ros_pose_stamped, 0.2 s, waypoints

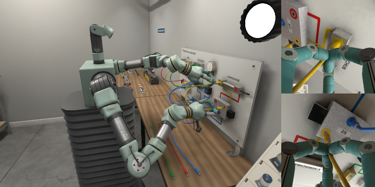R 594 -281 225, 99 14 -7, -14 99 1, 0, tips 0 -6 134, 8 4 133, -8 4 133. L 621 -209 340, 85 -25 -46, 50 63 60, 0, tips 0 8 135, 7 -3 133, -7 -3 134. Base. Camera 95 -955 610, 16 92 -35, 98 -18 -4
right_pose: {position: {x: 0.5936, y: -0.2805, z: 0.2249}, orientation: {x: -0.049, y: 0.731, z: 0.050, w: 0.679}}
right_gripper: {position: 0.0000}
right_thumb: {thumb_x: 0.0000, thumb_y: -0.0059, thumb_z: 0.1338}
right_index: {index_x: 0.0080, index_y: 0.0044, index_z: 0.1330}
right_middle: {middle_x: -0.0081, middle_y: 0.0036, middle_z: 0.1327}
left_pose: {position: {x: 0.6213, y: -0.2092, z: 0.3401}, orientation: {x: 0.416, y: 0.745, z: 0.116, w: 0.508}}
left_gripper: {position: 0.0000}
left_thumb: {thumb_x: 0.0000, thumb_y: 0.0077, thumb_z: 0.1347}
left_index: {index_x: 0.0075, index_y: -0.0032, index_z: 0.1334}
left_middle: {middle_x: -0.0067, middle_y: -0.0025, middle_z: 0.1337}
base: {forward: 0.0000, left: 0.0000, turn_left: 0.000}

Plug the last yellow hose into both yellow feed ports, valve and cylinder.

right_pose: {position: {x: 0.5988, y: -0.2794, z: 0.2267}, orientation: {x: -0.050, y: 0.731, z: 0.050, w: 0.679}}
right_gripper: {position: 0.0236}
right_thumb: {thumb_x: 0.0000, thumb_y: 0.0163, thumb_z: 0.1130}
right_index: {index_x: -0.0201, index_y: -0.0117, index_z: 0.1022}
right_middle: {middle_x: 0.0193, middle_y: -0.0108, middle_z: 0.1029}
left_pose: {position: {x: 0.6201, y: -0.2092, z: 0.3405}, orientation: {x: 0.416, y: 0.745, z: 0.115, w: 0.508}}
left_gripper: {position: 0.0248}
left_thumb: {thumb_x: 0.0000, thumb_y: -0.0136, thumb_z: 0.1132}
left_index: {index_x: -0.0205, index_y: 0.0115, index_z: 0.1031}
left_middle: {middle_x: 0.0213, middle_y: 0.0120, middle_z: 0.1022}
